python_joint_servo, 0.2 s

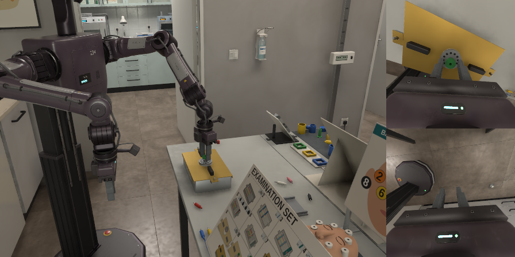R joints 105 64 -121 102 -72 3 -86, 455 -350 163, 0 0 -100, 54 -84 0, 28. L joints 101 2 -147 63 -39 32 -146, 598 106 97, 0 0 -100, 79 -61 0, 35. Torso joints 857. Base. Camera 1015 -1010 709, -36 85 -38, 93 38 -3
right.servo_j([1.832, 1.117, -2.105, 1.775, -1.254, 0.050, -1.509])
right.gripper.move(0.028)
left.servo_j([1.757, 0.029, -2.573, 1.102, -0.679, 0.562, -2.553])
left.gripper.move(0.035)
torso.move(0.857)
base.move(0.000, 0.000, 0.000)

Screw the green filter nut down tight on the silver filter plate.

left.servo_j([1.753, 0.031, -2.570, 1.099, -0.684, 0.561, -2.541])
left.gripper.move(0.040)
base.move(0.000, 0.000, -0.001)
